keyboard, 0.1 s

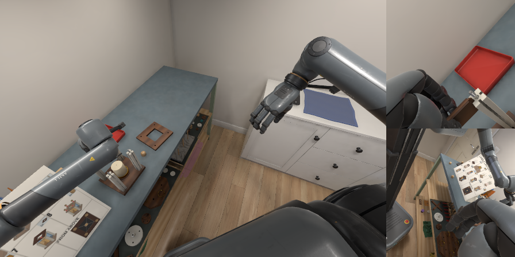R 263 398 362, 0 100 -1, -86 0 -50, 64, tips 17 6 124, 27 87 125, 6 87 125, -16 87 121. L -385 550 349, -7 100 -6, 84 3 -54, 3, tips 17 -38 123, 25 -58 125, 6 -56 124, -13 -54 121. Base. Camera 721, 0 76 65, 100 0 0

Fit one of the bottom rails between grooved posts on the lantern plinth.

L> f15 x3 thumb -1 1 1
